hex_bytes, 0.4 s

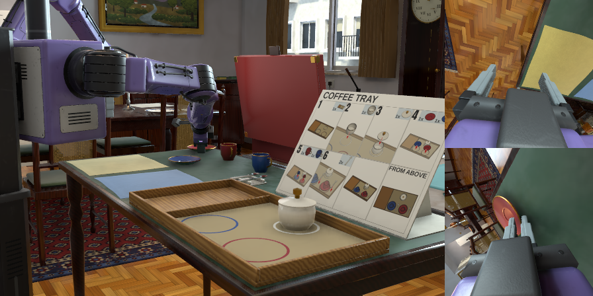R -77 320 1886, -1 71 71, 1 71 -71, 14. L -426 188 1849, 0 100 0, 58 0 -81, 94. Base. Camera 342, 0 17 99, 100 0 0

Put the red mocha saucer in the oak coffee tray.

7FD7F37FB800800800FFF800800800800800800000800800800
